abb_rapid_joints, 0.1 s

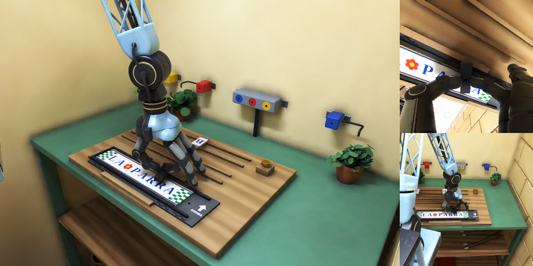R joints -9 32 -22 134 37 16 5, 520 -89 880, 4 -4 -100, 65 -75 6, 16, tips 0 -22 158, 30 99 175, 0 18 161, -30 95 176. Torso joints 541. Camera 231 -704 1330, 49 75 -45, 84 -55 1
MoveAbsJ [-9.4,32.5,-21.6,134.1,36.6,15.5,5.0], vmax, fine, tool0;
g_MoveTo 15.9;
Set_thumb [0.0,-21.7,158.4];
Set_index [30.3,98.6,175.1];
Set_middle [0.0,17.5,160.8];
Set_ring [-30.3,94.7,176.1];
Set_torso [540.9];

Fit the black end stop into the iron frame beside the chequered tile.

MoveAbsJ [-6.2,34.6,-26.3,131.1,40.6,18.9,6.8], vmax, fine, tool0;
g_MoveTo 1.3;
Set_thumb [0.0,-15.9,155.9];
Set_index [30.3,98.2,175.3];
Set_middle [0.0,8.6,156.5];
Set_ring [-30.3,94.6,176.1];
Set_torso [541.9];
